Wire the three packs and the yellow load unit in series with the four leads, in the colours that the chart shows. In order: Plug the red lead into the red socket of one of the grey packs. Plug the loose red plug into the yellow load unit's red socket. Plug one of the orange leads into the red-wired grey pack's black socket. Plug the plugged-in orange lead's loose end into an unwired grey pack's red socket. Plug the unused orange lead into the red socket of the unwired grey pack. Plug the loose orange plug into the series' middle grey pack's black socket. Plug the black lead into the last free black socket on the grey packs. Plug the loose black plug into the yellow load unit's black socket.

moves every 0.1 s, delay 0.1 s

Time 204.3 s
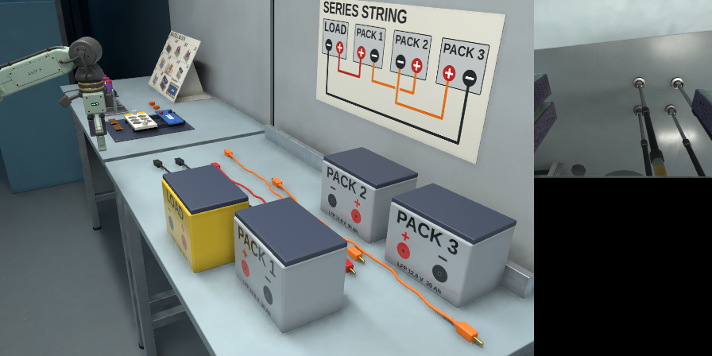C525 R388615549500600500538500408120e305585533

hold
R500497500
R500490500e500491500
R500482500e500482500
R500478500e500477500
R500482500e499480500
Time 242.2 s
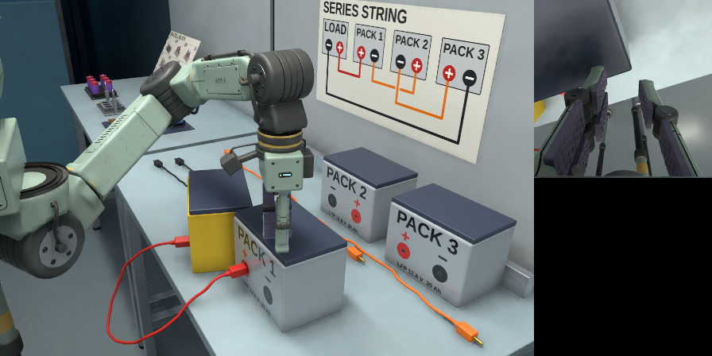C525 R510599402500600500515500401029e458560472

hold
hold
hold
hold
hold
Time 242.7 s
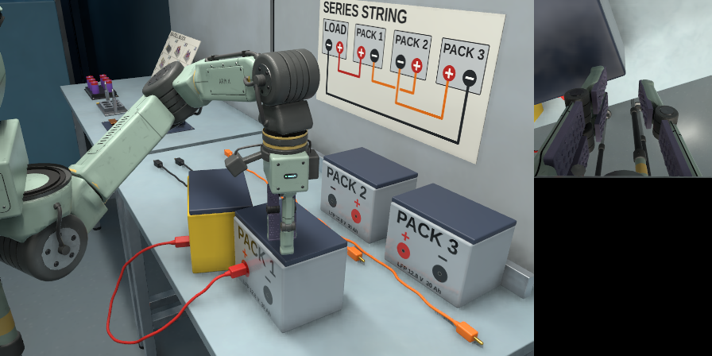C525 R511599402500600500516500401029e459560472

R507500512500507500500
R516500525500515499500
R526500540500524499500
R531500548500530498500e500524513
R534501552500533498500e496517511
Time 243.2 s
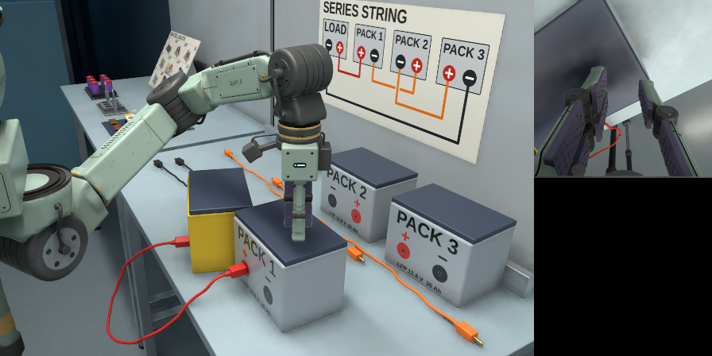C525 R520598416502600499485499401029e459569476

R534501553500533498500e493507508
R535500555500534498500e497508506
R534500554499534497500e501504502
R535500554499534497500e503501499
R535502554500533497500e508503496
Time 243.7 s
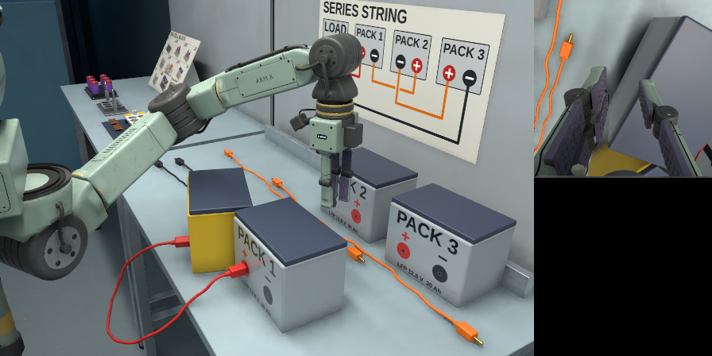C525 R537599443503600495432498427029e458572478

R533511550500531498500e514510495
R529524544500528498500e513516497
R519541528500519498500e502514504
R508551512e495516510
R502545503501502499500e492517511
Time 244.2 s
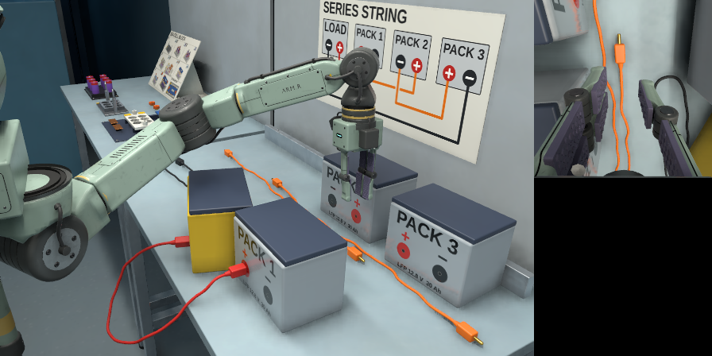C525 R549614461503600492409499458029e462579479

R501533501e495516508
R500518500e498508504
R500506499
hold
hold
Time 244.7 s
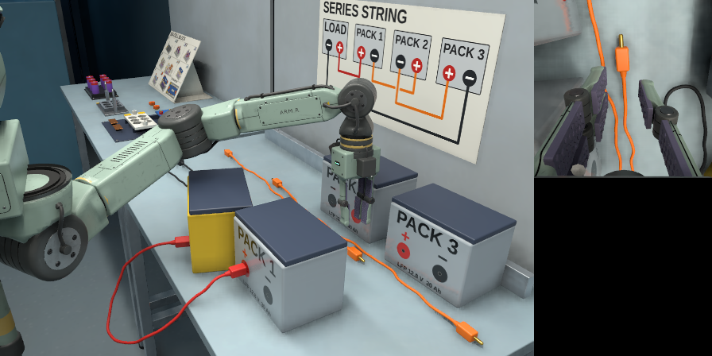C525 R549622461503600493409500458029e461583481

hold
Re497490499
Re495479497
Re494473495
Re495473493
Re496480494
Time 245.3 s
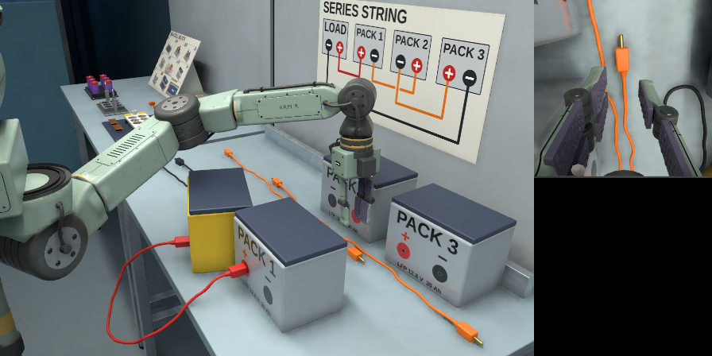C525 R549623461503600493409500458030e459574479

hold
hold
hold
R500510500500499500500
R499521500500497500500
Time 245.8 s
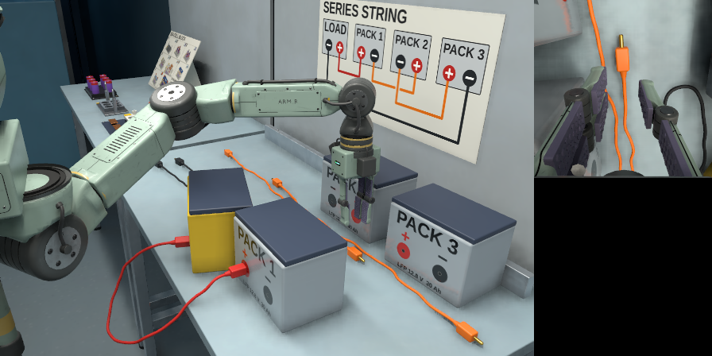C525 R549623461503600493409500458029e458572478

R499529500500495500500
R499529500500495500500e498509505
R499525499
R500520500500498500500
R501517499
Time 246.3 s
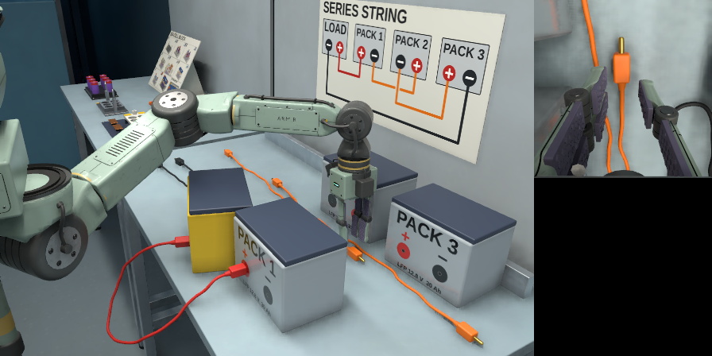C525 R549636461503600493412500453029e458577481

R500514499
R500510499
R500504500500500500480
R500502500
R500501500
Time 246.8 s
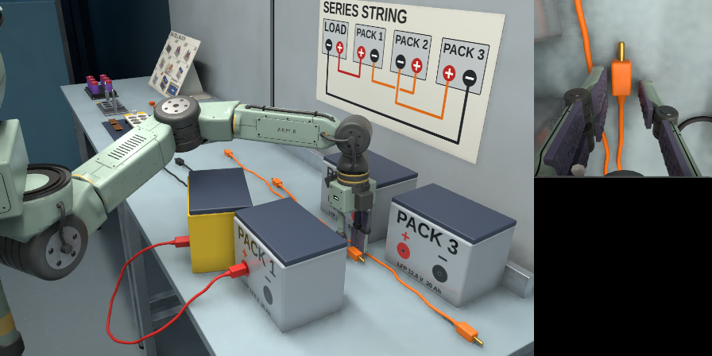C525 R549641461504600493412500452027e458580482

R500501500
hold
hold
R500499500
R500490500
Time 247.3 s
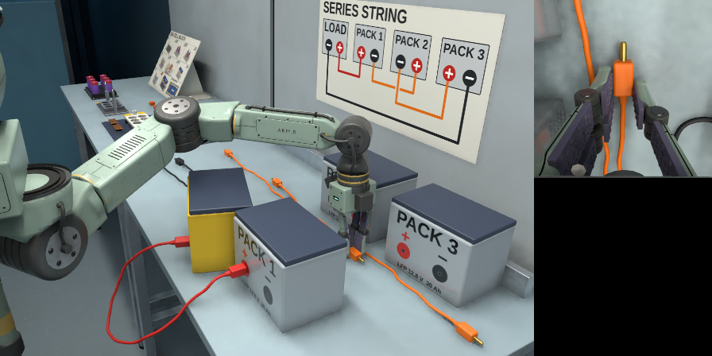C525 R549641461504600493412500452017e458580482

R500479500e498489497
R500469501e499484495
R500465501e499483494
R500469500e500486494
R499476500e500489495
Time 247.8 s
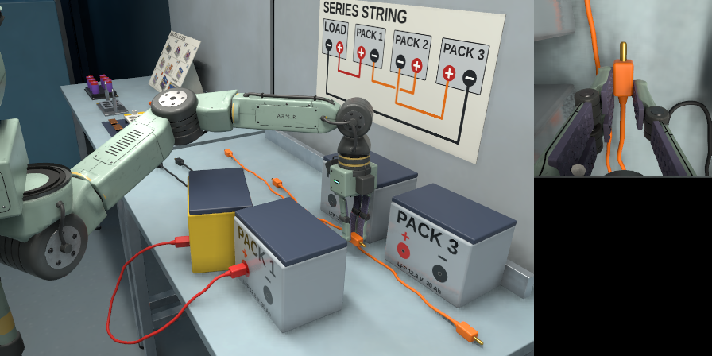C525 R549629461504600493412500452017e457573479

R500488500
R500495500
hold
hold
hold
R504500487500497500500e506509500
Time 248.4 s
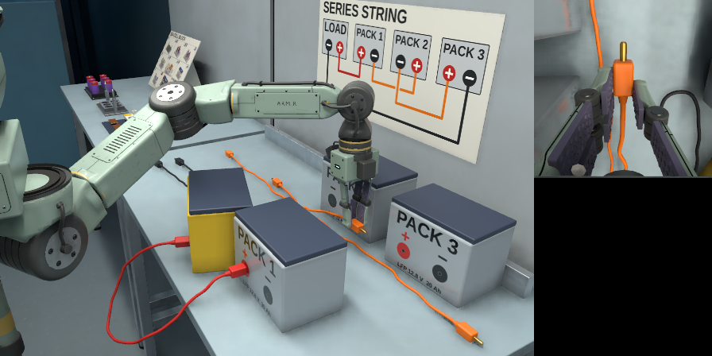C525 R549624461504600493412500452017e457571479

R507499473500494500500
R510499459500492500500
R512498452500490500500
R513498448500489500500e521494481
R513498447500488500500e523498480
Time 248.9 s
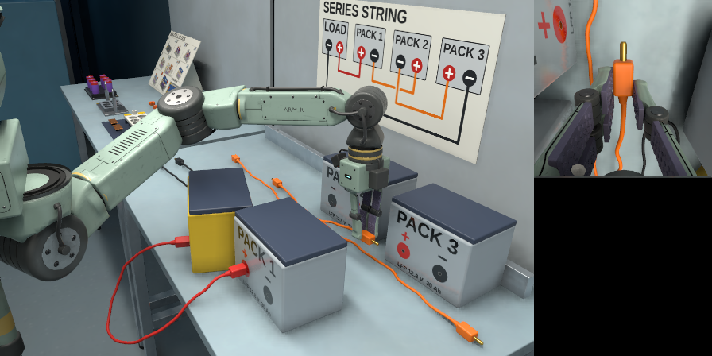C525 R553623444504600494419500441017e466572473

R512498448500488500500e524505481
R512497448499489500500e524504479
R508497448499488500500e519497478
R500497449500487499500e516495480
R485496454500486499500e507500492
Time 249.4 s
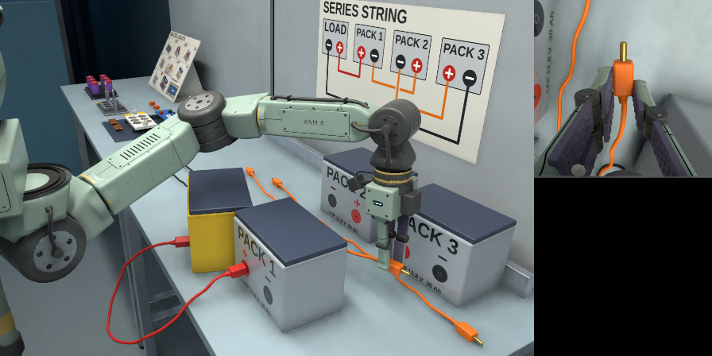C525 R558622417505600495434500425017e477572462

R471495460499485500500e499500501
R461496468499484500500e494502508
R456496471500485501500e493503510
R454496473500485501500e492498508
R453496473499485501500
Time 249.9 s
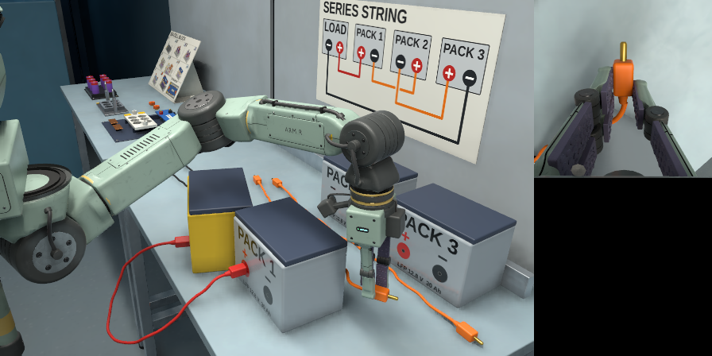C525 R541620398508600497455501410017e474572465

R453496473499485501500e496499503
R454495474499485501500e499500501
R453495474500483501500e499495498
R453495478500481501500e501498498
R454495485499478502500e498497500
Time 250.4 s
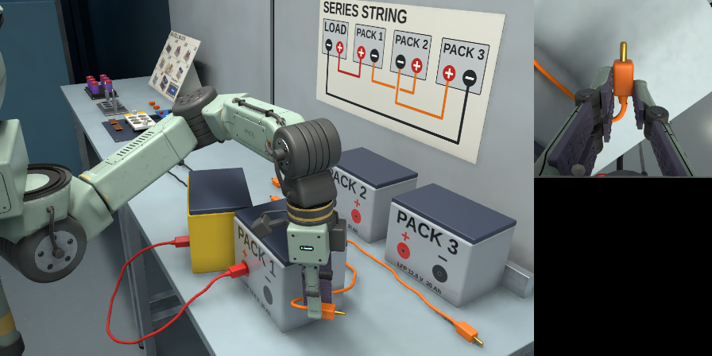C525 R517618385509600499482500402017e472570466

R461495494499477502500e492492503
R471496500500480501500e492492503
R480498503500484501500e496500504
R479501510500482501500e493506510
R473503519500477501500e482503518
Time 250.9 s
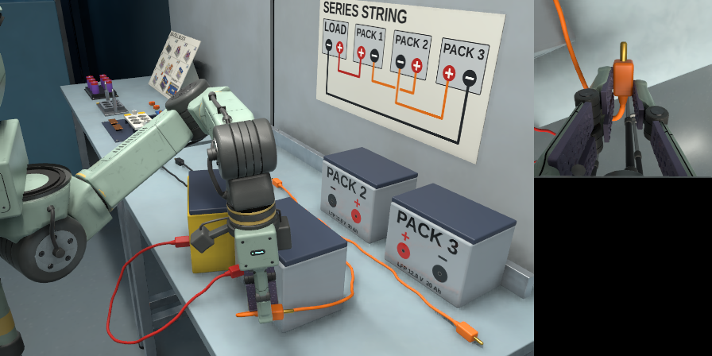C525 R501616383508600501516500401017e469569468

R474509532500478500500e470505527
R481516541500483501500e464510532
R489522540500488501500
R492525533500492501500
R495526520
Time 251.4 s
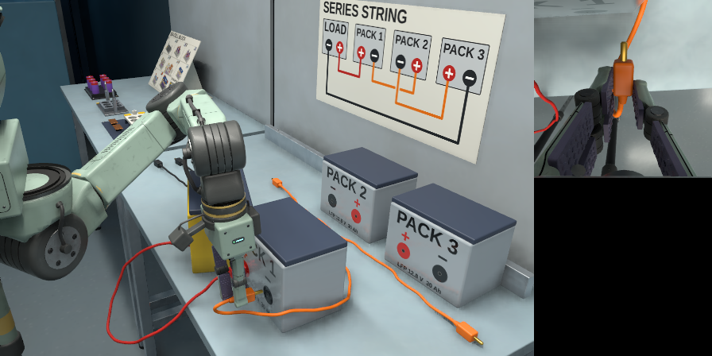C525 R491623400507600503546499411017e453575483

R498523509501498501500
R500514503501499500500
hold
hold
R500500500
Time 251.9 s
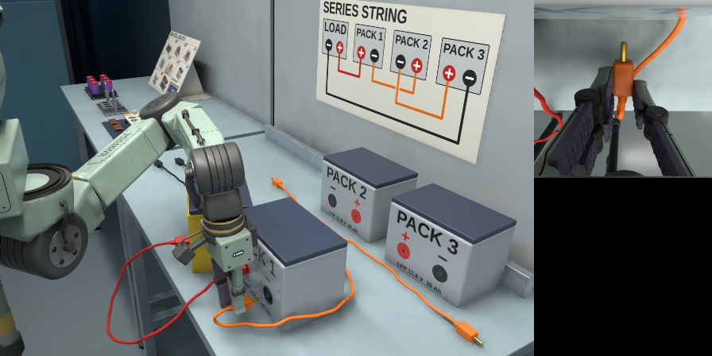C525 R490631404507600504548500412017e451578485

hold
hold
R506500503500499500500
R512500505500498500500
R512501505
R508500504
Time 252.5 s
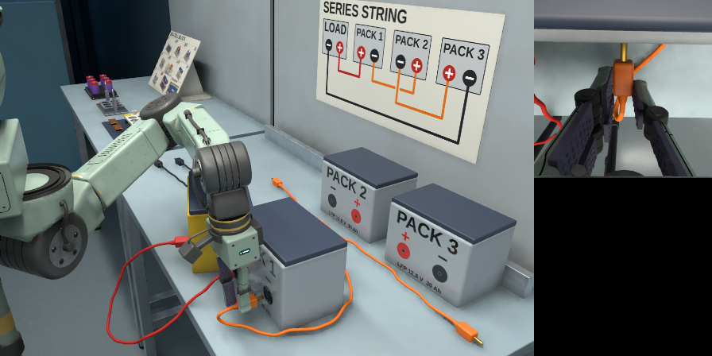C525 R494631406507600504550500413017e452579485

R506500504
R507500504500500500500
R508500504
R509501505
R509501505
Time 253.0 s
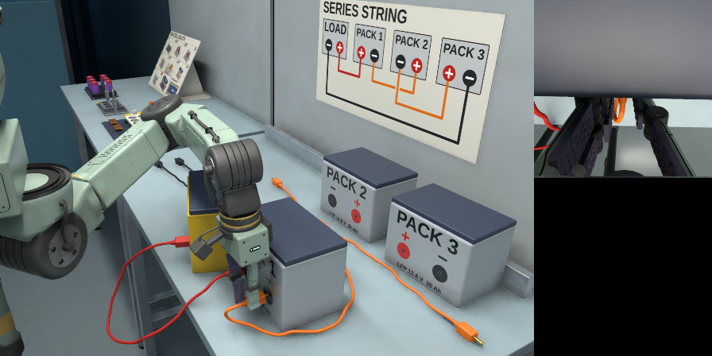C525 R497631407506600503550500413017e452580485

R510501505
R509501505
R505501503
R502501501
R499501499
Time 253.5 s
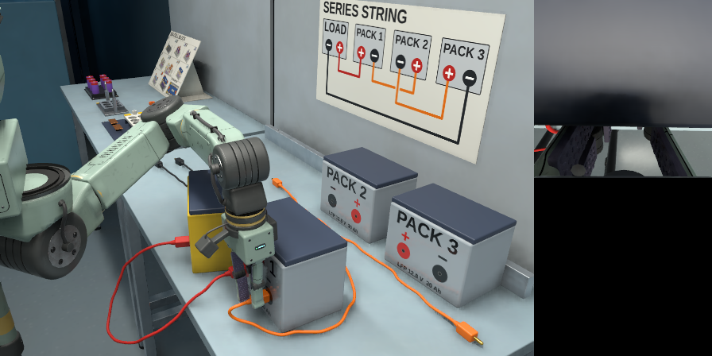C525 R498631408506600503550500413017e452580485

Re499495498
hold
hold
hold
R499500499500500500515
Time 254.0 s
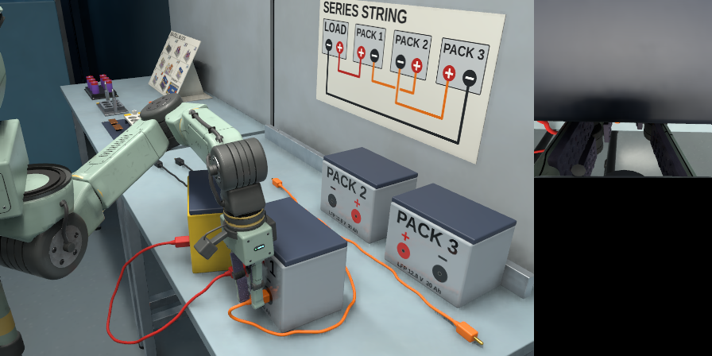C525 R498631408507600504550500413017e451579485

R499500499500500500513
hold
hold
hold
hold
R497494499
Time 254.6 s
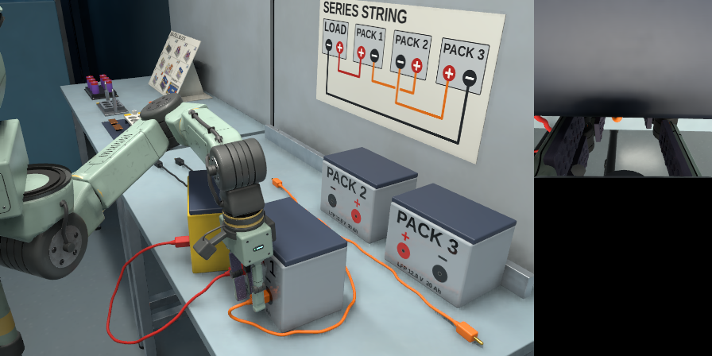C525 R497631408507600504550500413030e452579485

R491483495
R488468493
R489456494
R494448499500499500500
R499442505500497501500
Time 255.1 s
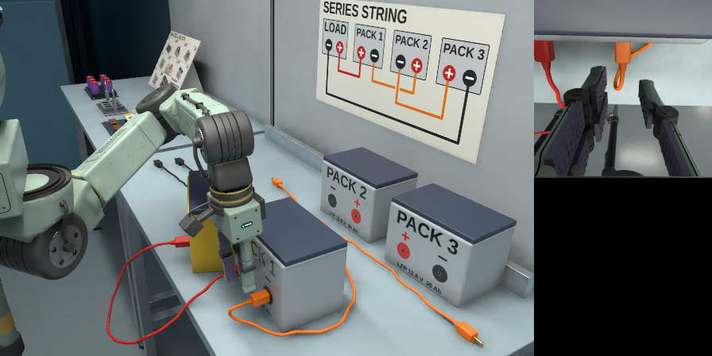C525 R493614406508600504550500414030e450571483

R506450520500490501500e485478497
R514467539500481501500
R519484554500474500500
R521494561500470500500
R521499562501469500500
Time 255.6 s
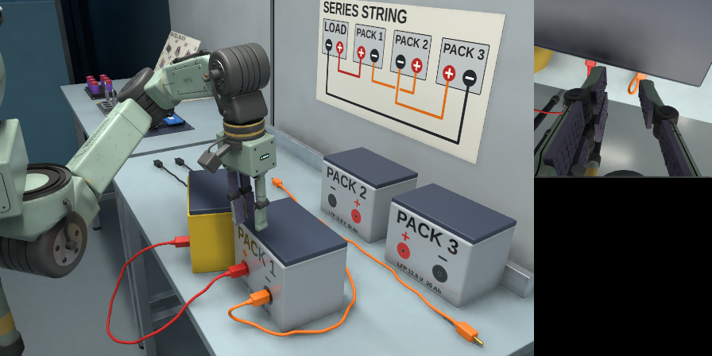C525 R500599425505600505576499435030e439566485

R521500562501469500500
R521500561501470500500e483497503
R522500563501469500500e487495501
R522500562501469499500e492496500
R522500562501469499500e498497499
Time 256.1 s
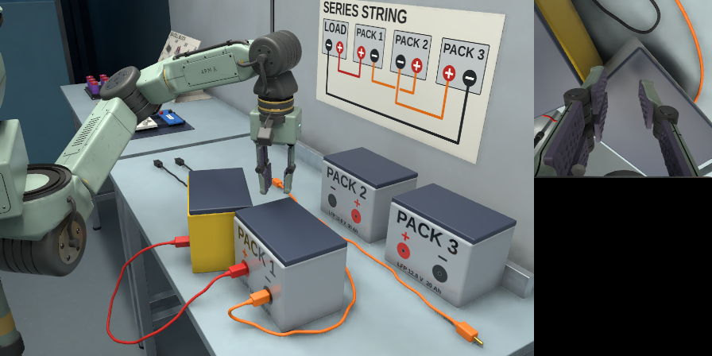C525 R511598457501600507599500484030e432566487

R521501562501470500500e503497498
R521501562501470500500
R521506560502471500500
R519517556502472499500
R515533544502478499500
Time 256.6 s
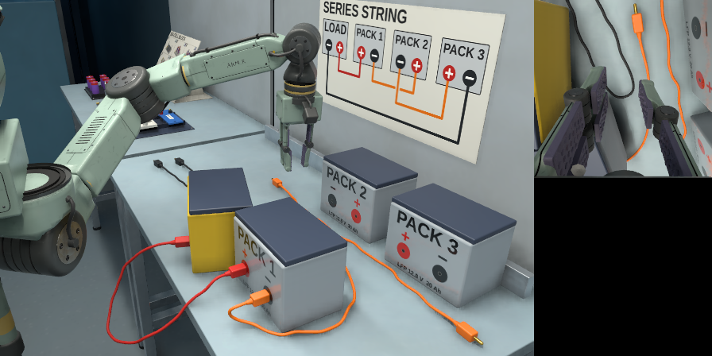C525 R521601486497600507594501534030e437567486

R509549525501488499500e501520508
R504550508
R500543502501499500500
R500526500
hold
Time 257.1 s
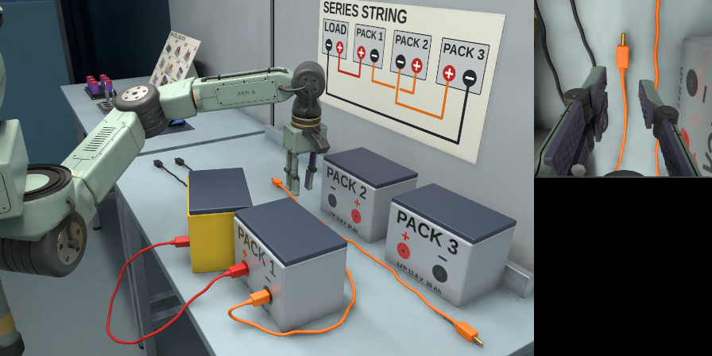C525 R523622493496600507589501545030e437576490

hold
R500500500
hold
hold
R500510500
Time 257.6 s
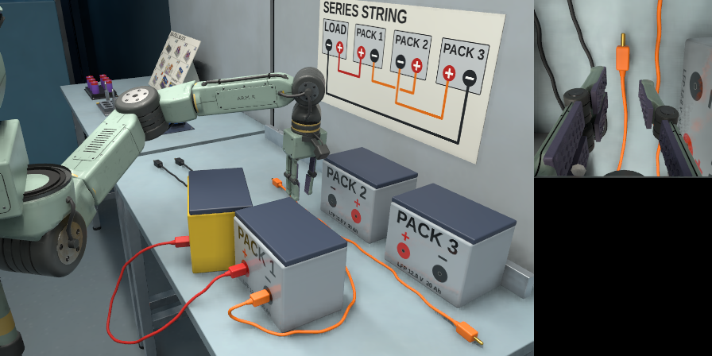C525 R523623493496600507589500545030e436576490

R500520500500501500500
R499528501e496510504
R499529500500501499500
R499525501
R500519501
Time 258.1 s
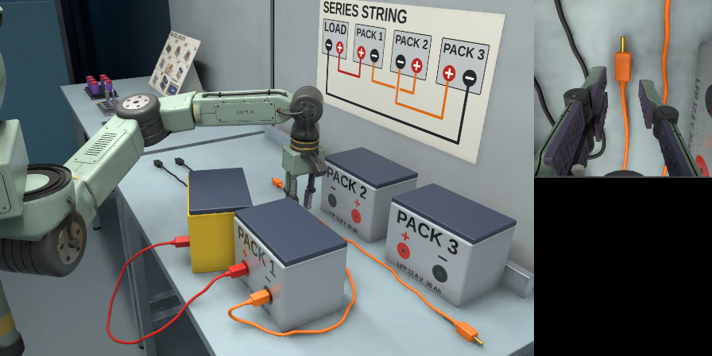C525 R523635493497600507590500544030e435582492

R500516501
R499514501
R499510500
R500505500500501500479
R500502500
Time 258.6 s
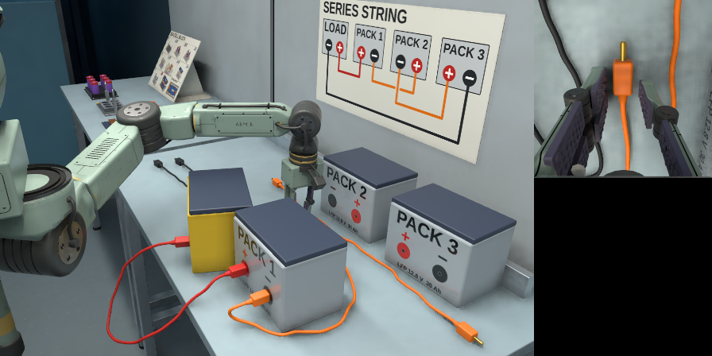C525 R523641494497600507590500543029e434585493

R500501500500500500500
hold
hold
hold
R500498500
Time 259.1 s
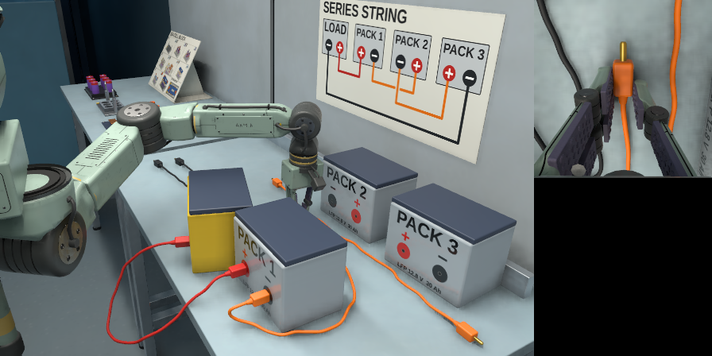C525 R523641494497600507590500543017e434586493

R500490500
R500479500
R500469499e502484496
R501465499e504480494
R501469499
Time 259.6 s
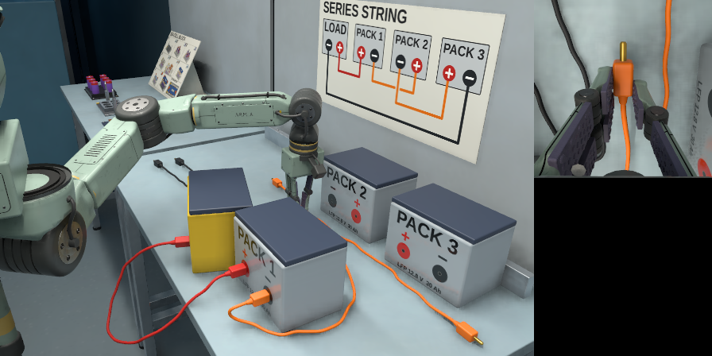C525 R523630493497600507590499543017e435580492

R500478499
R500488500
R500495500
hold
hold
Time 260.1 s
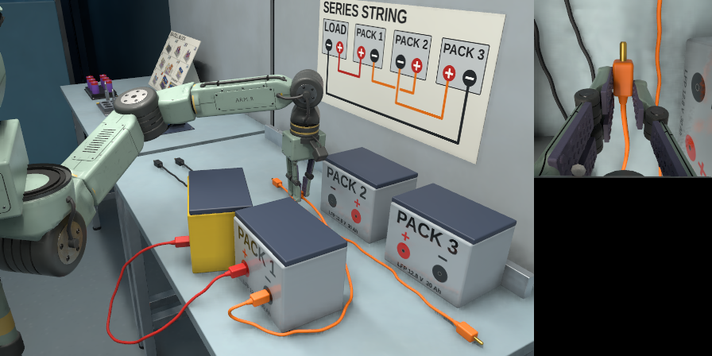C525 R523624493497600507590500543017e436577491

R504500496500510500500
R509500491500521500500
R513500486500530500500e509502498
R514500484500533500500e510503498
R515500483500535500500e512502497
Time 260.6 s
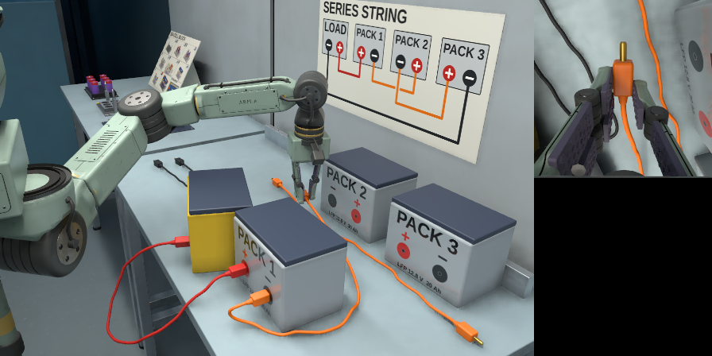C525 R527624488500600508600500507017e439578490

R514500484500535500500
R515500483500535500500
R514500483500534500500
R514500484500534500500e511504497
R515501484500535500500e511502496
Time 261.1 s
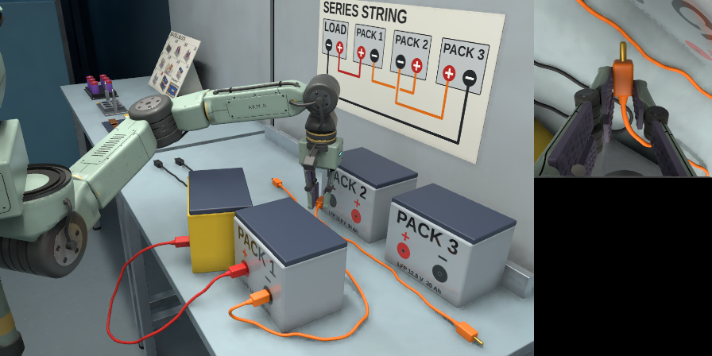C525 R535624480504600507585500448017e445581489

R514504484500534500500
R513510484500533500500
R510516489500524500500
R506520493499514500500
R502514498
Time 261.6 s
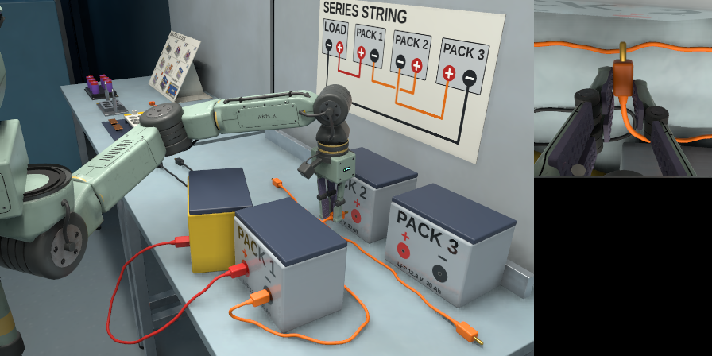C525 R540630473506600504552500415017e450586488

R500506499
hold
hold
R506500504500501500500
R512500507501502500500
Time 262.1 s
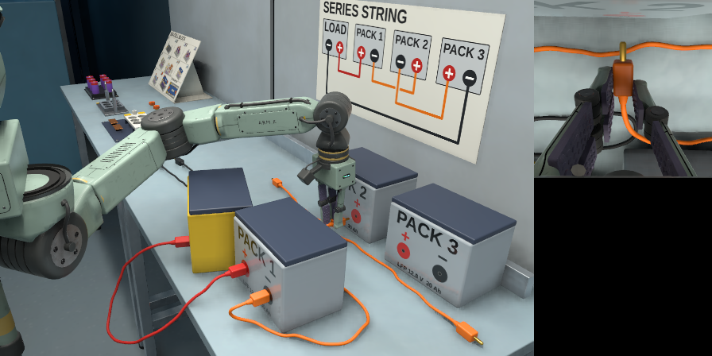C525 R541631474507600504551500414017e450587488

R511500507e509496495
R508500505
R506499504
R507500503
R508500504
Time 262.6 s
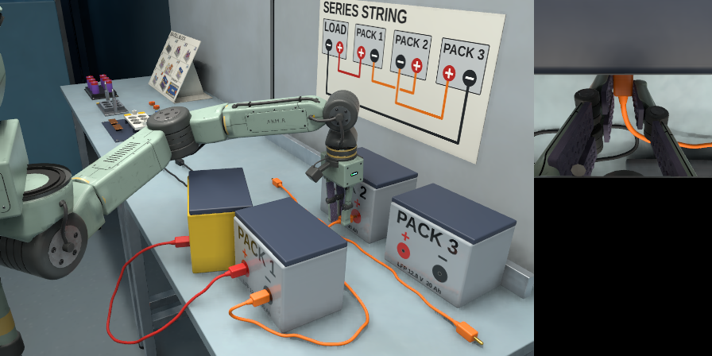C525 R546631476507600504550500413017e454586486

R508500505
R509500506
R509500506
hold
hold
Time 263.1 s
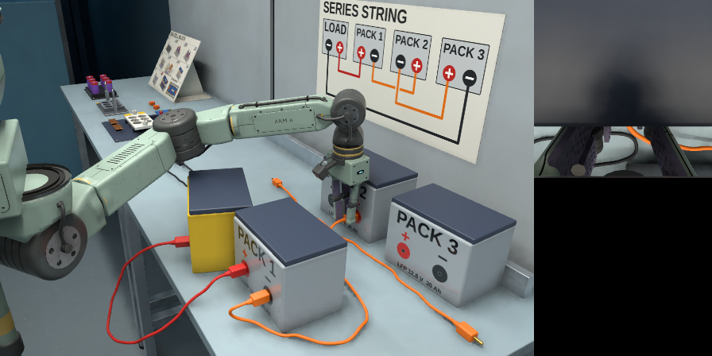C525 R548631478505600504550501413017e457587484

R501500501
R498500499
hold
R498500499
hold
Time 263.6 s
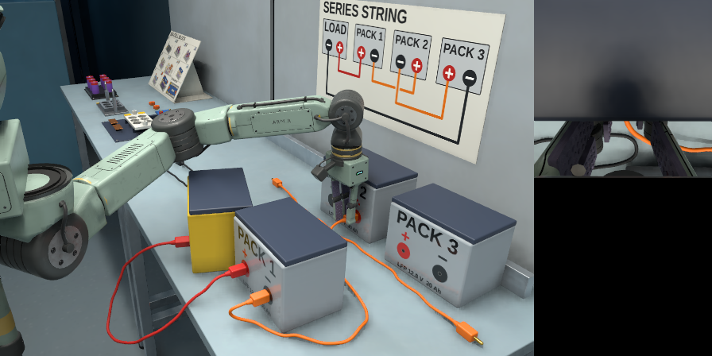C525 R548631478507600505550500413017e456587485

hold
R498500499499500500514
R498500499499500500513
hold
hold
hold
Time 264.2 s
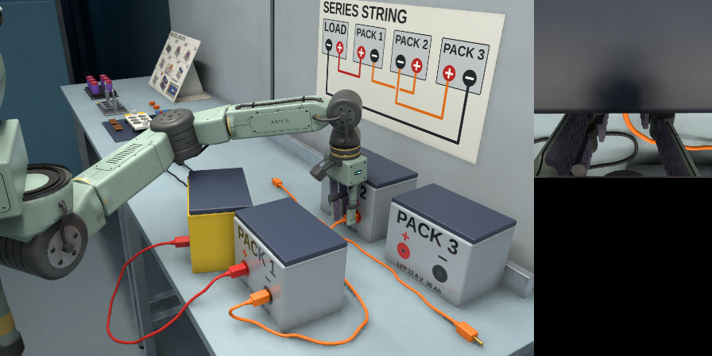C525 R548631477508600504550499413030e455587485

hold
R497493498
R491482495
R490475485500505500500e496484499
R495478469500513500500
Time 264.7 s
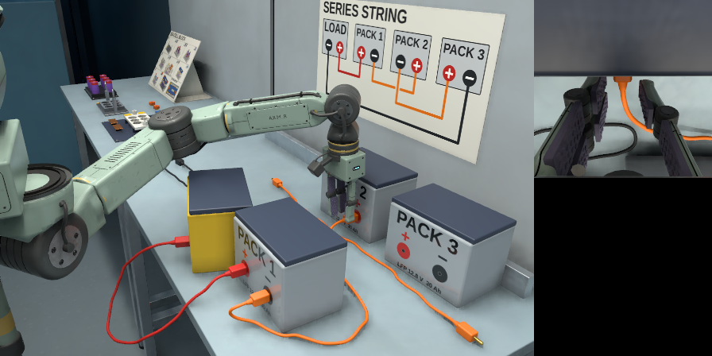C525 R545625475508600504548500412030e453584485

R503486453500521501500
R509495443500527501500e520498488
R513499439500530500500e525500485
R515500436500532500500e527501482
R515500435500532500500e531502478
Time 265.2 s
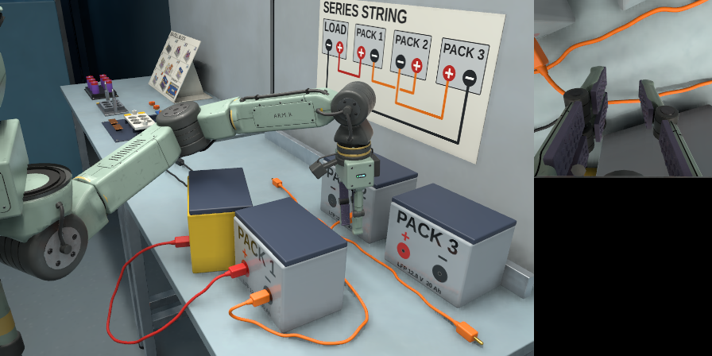C525 R549622447508600501503500400030e463582479

R514500436500531500500e531502476
R515500438499531500500e532503473
R518500439499532500500e532501469
R527501445499533500500
R540501456500534500500
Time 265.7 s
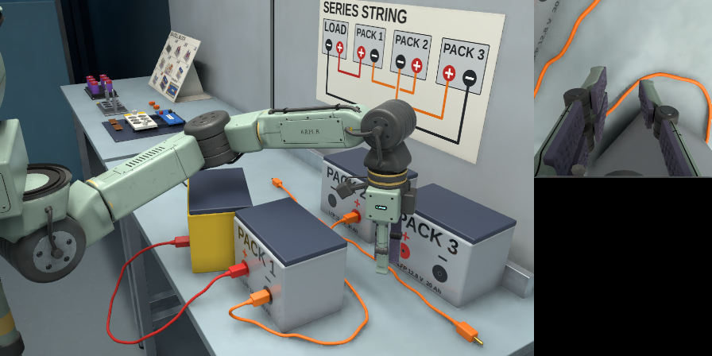C525 R559622415507600496448500415030e480583463

R549502468500532500500
R552502479500528499500
R549501486500524498500
R541500490500520498500
R530500493500515499500
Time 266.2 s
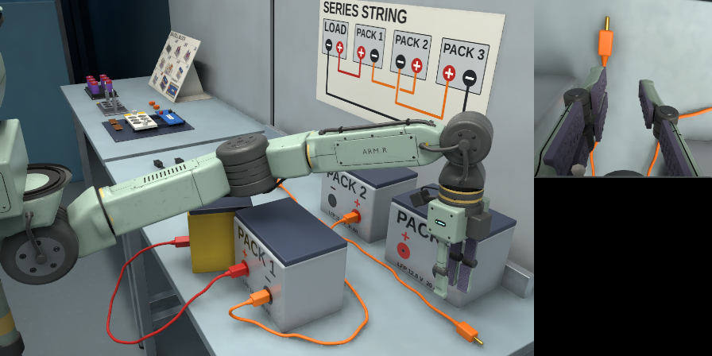C525 R583622403503600493414499449030e497584432

R516500498
R506500500501502498500
R502499503501500498500
R501499502
hold
